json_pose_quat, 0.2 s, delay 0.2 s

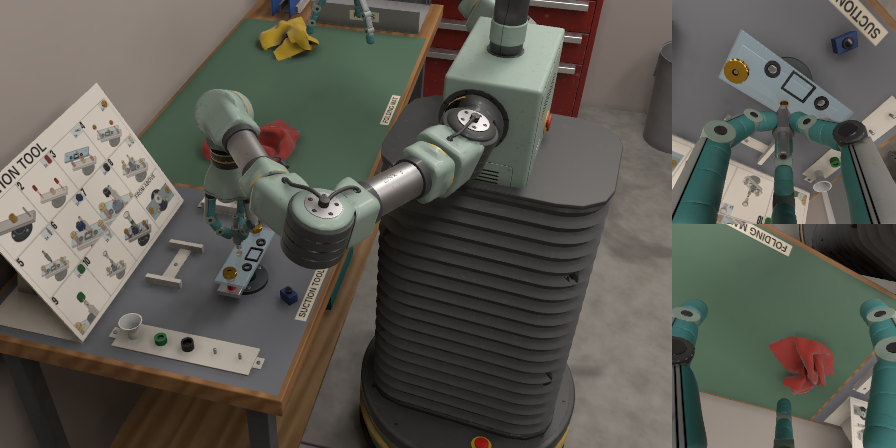R 410 -191 1059, 0 0 -100, 0 100 0, 142, tips 0 -82 147, 71 41 147, -71 41 147. L 397 402 920, 0 0 -100, -94 34 0, 12, tips 0 14 146, 13 -8 146, -12 -7 146. Base. Camera -157 1327 1784, 28 -73 -63, -93 -36 0
{"right": {"position": [0.410, -0.191, 1.059], "rotation": [0.001, 0.000, -1.000, 0.000], "gripper": 0.142, "thumb": [0.000, -0.082, 0.147], "index": [0.071, 0.041, 0.147], "middle": [-0.071, 0.041, 0.147]}, "left": {"position": [0.397, 0.402, 0.920], "rotation": [0.000, -0.576, 0.817, 0.002], "gripper": 0.012, "thumb": [0.000, 0.014, 0.146], "index": [0.013, -0.008, 0.146], "middle": [-0.012, -0.007, 0.146]}, "base": [0.000, 0.000, 0.000]}

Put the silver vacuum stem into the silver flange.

{"right": {"position": [0.410, -0.191, 1.058]}, "left": {"position": [0.396, 0.402, 0.913], "rotation": [0.004, -0.578, 0.816, 0.001], "gripper": 0.000, "thumb": [0.000, 0.004, 0.142], "index": [0.000, 0.000, 0.139], "middle": [0.001, 0.000, 0.139]}}
